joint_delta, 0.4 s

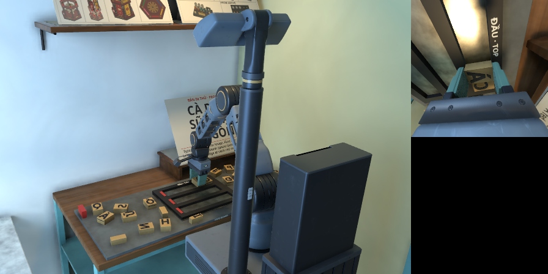R joints 7 35 104 1 38 -101, 527 -56 53, 7 0 -100, 100 6 7, 49. Torso joints 489. Base. Camera -711 695 790, 79 -50 -35, -52 -85 4

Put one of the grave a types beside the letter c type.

R503529467492537504491 B500500500
